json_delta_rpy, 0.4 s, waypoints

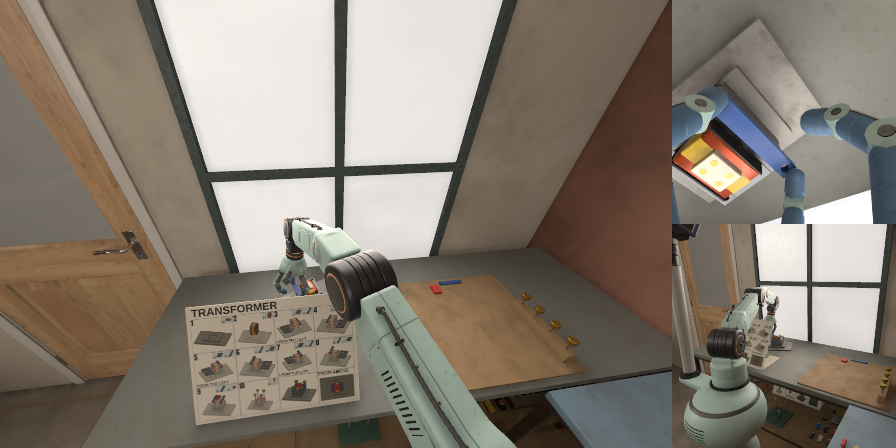R 624 286 107, -8 18 -98, 68 73 8, 68, tips 0 -54 147, 20 11 142, -37 33 146. Base. Camera 57 199 734, 84 -11 -54, -13 -99 0

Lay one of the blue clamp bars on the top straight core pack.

{"arm": {"position": {"x": 0.6, "y": -2.7, "z": -2.5}, "rotation": {"roll": 0.2, "pitch": -0.2, "yaw": 0.1}, "grip": 0.38, "thumb": {"thumb_x": 0.0, "thumb_y": 16.8, "thumb_z": -1.3}, "index": {"index_x": -0.1, "index_y": -0.1, "index_z": 0.1}, "middle": {"middle_x": 15.1, "middle_y": -20.8, "middle_z": -4.2}}, "base": {"forward": 0.0, "left": 0.1, "turn_left": 0.0}}
